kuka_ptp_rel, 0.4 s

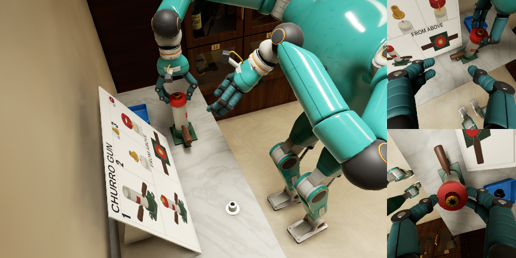R joints 128 49 -87 82 109 -88 84, 555 -83 166, -1 -1 -100, 91 -42 0, 47, tips 0 -32 145, 12 33 147, -12 32 146. L joints 94 60 -38 132 -112 90 -36, 488 63 226, 57 -35 -74, -54 -84 -1, 59, tips 0 39 146, 12 -38 147, -12 -37 146. Torso joints 396. Base. Camera 733 627 711, -21 -69 -69, -93 37 -9

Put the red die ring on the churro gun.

R: PTP_REL {A1 1.88, A2 -0.35, A3 -3.83, A4 -0.29, A5 2.02, A6 2.08, A7 43.83}
R: GRIP(32.2)
L: PTP_REL {A1 -0.43, A2 -0.07, A3 -0.24, A4 0.01, A5 -0.33, A6 -0.23, A7 -0.02}
SET_torso({t1 1.9})
